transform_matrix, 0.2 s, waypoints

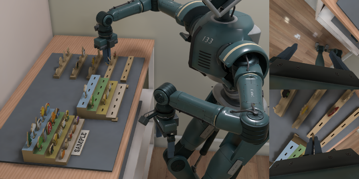R 404 -437 111, 0 -1 -100, -88 -48 0, 4. L 369 282 130, 0 0 -100, 0 -100 0, 110. Base. Camera 799 1442 1129, -23 -82 -53, -96 29 -2
right matrix: 0.480 -0.877 -0.001 0.404 -0.877 -0.480 -0.005 -0.437 0.004 0.003 -1.000 0.111; gripper: 0.004
left matrix: 1.000 0.001 0.000 0.369 0.001 -1.000 0.000 0.282 0.000 0.000 -1.000 0.130; gripper: 0.110
base: 0.000 0.000 0.000

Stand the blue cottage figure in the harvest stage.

right matrix: 0.845 -0.535 0.002 0.414 -0.535 -0.845 -0.005 -0.413 0.004 0.003 -1.000 0.111; gripper: 0.000
